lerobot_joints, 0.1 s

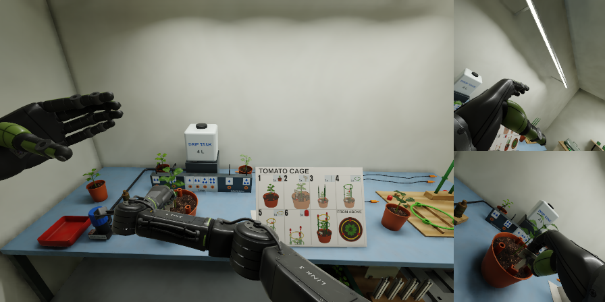R joints 71 -7 -74 59 1 -89 80, 663 27 996, 39 -23 -89, 84 -32 45, 0, tips 16 50 119, 21 63 125, 5 64 126, -10 40 66, -21 39 60. L joints 52 16 2 117 92 -66 66, 400 77 1380, -33 -94 7, -90 29 -34, 96, tips 15 12 123, 21 -106 124, 4 -106 125, -13 -107 122, -28 -104 102. Torso joints 449. Base. Head -18 25. Camera 112 -27 1451, 86 -28 -43, -31 -95 0
{"right_j1.pos": 70.9, "right_j2.pos": -7.1, "right_j3.pos": -74.4, "right_j4.pos": 58.6, "right_j5.pos": 0.6, "right_j6.pos": -88.8, "right_j7.pos": 80.1, "right_grip.pos": 0, "right_thumb_x.pos": 16.1, "right_thumb_y.pos": 50.2, "right_thumb_z.pos": 118.7, "right_index_x.pos": 21.2, "right_index_y.pos": 63.5, "right_index_z.pos": 124.6, "right_middle_x.pos": 4.7, "right_middle_y.pos": 64.4, "right_middle_z.pos": 125.9, "right_ring_x.pos": -9.7, "right_ring_y.pos": 40.1, "right_ring_z.pos": 65.7, "right_little_x.pos": -21.2, "right_little_y.pos": 39.1, "right_little_z.pos": 59.6, "left_j1.pos": 52.2, "left_j2.pos": 16.3, "left_j3.pos": 1.9, "left_j4.pos": 116.6, "left_j5.pos": 91.7, "left_j6.pos": -66.5, "left_j7.pos": 65.9, "left_grip.pos": 100, "left_thumb_x.pos": 15.0, "left_thumb_y.pos": 12.0, "left_thumb_z.pos": 123.1, "left_index_x.pos": 21.1, "left_index_y.pos": -105.6, "left_index_z.pos": 124.2, "left_middle_x.pos": 4.0, "left_middle_y.pos": -106.2, "left_middle_z.pos": 125.3, "left_ring_x.pos": -12.6, "left_ring_y.pos": -106.9, "left_ring_z.pos": 121.5, "left_little_x.pos": -28.1, "left_little_y.pos": -104.4, "left_little_z.pos": 102.2, "t1.pos": 448.9, "forward.pos": 0.0, "left.pos": 0.0, "turn_left.pos": 0.0, "pan.pos": -18.0, "tilt.pos": 25.0}

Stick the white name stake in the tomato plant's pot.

{"right_j1.pos": 71.4, "right_j2.pos": -6.7, "right_j3.pos": -75.9, "right_j4.pos": 58.2, "right_j5.pos": 2.0, "right_j6.pos": -88.0, "right_j7.pos": 81.1, "right_grip.pos": 0, "right_thumb_x.pos": 15.3, "right_thumb_y.pos": 52.6, "right_thumb_z.pos": 117.5, "right_index_x.pos": 21.2, "right_index_y.pos": 61.0, "right_index_z.pos": 123.9, "right_middle_x.pos": 4.8, "right_middle_y.pos": 63.5, "right_middle_z.pos": 125.4, "right_ring_x.pos": -10.5, "right_ring_y.pos": 40.1, "right_ring_z.pos": 65.8, "right_little_x.pos": -20.6, "right_little_y.pos": 39.1, "right_little_z.pos": 59.7, "left_j1.pos": 52.0, "left_j2.pos": 16.3, "left_j3.pos": 2.0, "left_j4.pos": 116.6, "left_j5.pos": 91.8, "left_j6.pos": -66.5, "left_j7.pos": 65.8, "left_grip.pos": 100, "left_thumb_x.pos": 15.0, "left_thumb_y.pos": 12.0, "left_thumb_z.pos": 123.1, "left_index_x.pos": 21.1, "left_index_y.pos": -105.6, "left_index_z.pos": 124.2, "left_middle_x.pos": 4.0, "left_middle_y.pos": -106.2, "left_middle_z.pos": 125.3, "left_ring_x.pos": -12.6, "left_ring_y.pos": -106.9, "left_ring_z.pos": 121.5, "left_little_x.pos": -28.2, "left_little_y.pos": -104.4, "left_little_z.pos": 102.2, "t1.pos": 449.8, "forward.pos": 0.0, "left.pos": -0.1, "turn_left.pos": 0.0, "pan.pos": -18.0, "tilt.pos": 25.0}
